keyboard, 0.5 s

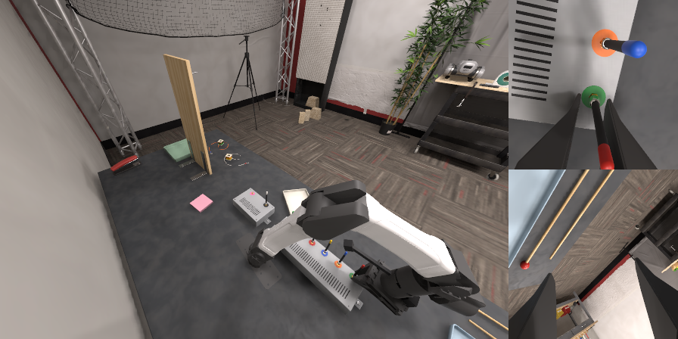R 600 479 -34, 59 67 45, -15 -46 87, 75. L 311 593 206, -12 98 17, 75 -2 66, 24. Camera 656, 0 64 77, 100 0 0

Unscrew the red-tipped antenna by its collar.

L> a3 f1 w1 e55 j1 x1
